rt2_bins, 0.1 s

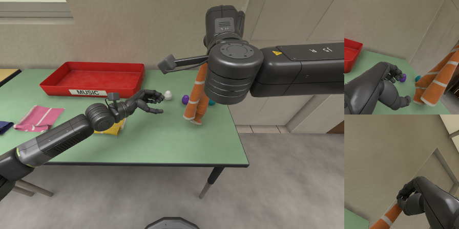R 546 -106 373, 81 -18 -56, 57 0 82, 0, tips 15 45 121, 21 54 124, 4 55 124, -12 52 122, -28 54 109. L 553 47 126, 7 -91 -42, -98 0 -17, 50, tips 15 -14 124, 21 -79 126, 4 -80 125, -13 -79 122, -28 -81 109. Base. Head 0 40. Camera 141 0 512, 68 0 -74, 0 -100 0

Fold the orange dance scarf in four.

0 128 128 128 128 128 128 255 128 128 128 128 128 128 128 128 128 128 128 128 128 128 128 128 128 128 128 128 128 121 128 128 128 128 128 128 128 128 128 128 128 128 128 128 128 128 128 128 128 128
